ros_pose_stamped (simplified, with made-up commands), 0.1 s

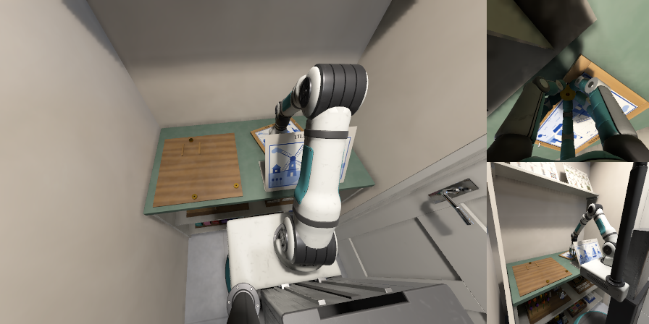R 577 -86 57, -1 0 -100, 100 -6 -1, 20, tips 0 -19 147, 18 -6 147, 11 15 147, -10 14 146, -18 -6 147. Base. Head -8 56. Camera 13 177 778, 55 -8 -83, -13 -99 0
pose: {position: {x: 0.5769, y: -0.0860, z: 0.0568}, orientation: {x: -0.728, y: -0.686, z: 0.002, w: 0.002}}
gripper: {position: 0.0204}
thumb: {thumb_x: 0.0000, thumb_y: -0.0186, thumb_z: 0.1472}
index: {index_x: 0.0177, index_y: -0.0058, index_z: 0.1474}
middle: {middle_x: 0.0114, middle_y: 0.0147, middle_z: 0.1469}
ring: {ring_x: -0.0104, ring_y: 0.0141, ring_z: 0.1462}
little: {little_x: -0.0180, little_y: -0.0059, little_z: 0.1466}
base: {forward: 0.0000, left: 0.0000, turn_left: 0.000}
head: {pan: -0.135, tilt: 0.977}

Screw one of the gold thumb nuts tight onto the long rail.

pose: {position: {x: 0.5767, y: -0.0863, z: 0.0509}, orientation: {x: -0.728, y: -0.686, z: 0.002, w: 0.002}}
gripper: {position: 0.0050}
thumb: {thumb_x: 0.0000, thumb_y: -0.0093, thumb_z: 0.1429}
index: {index_x: 0.0044, index_y: -0.0034, index_z: 0.1410}
middle: {middle_x: 0.0043, middle_y: 0.0046, middle_z: 0.1408}
ring: {ring_x: -0.0036, ring_y: 0.0057, ring_z: 0.1405}
little: {little_x: -0.0077, little_y: -0.0020, little_z: 0.1414}
base: {forward: -0.0001, left: 0.0000, turn_left: 0.000}
head: {pan: -0.136, tilt: 0.977}
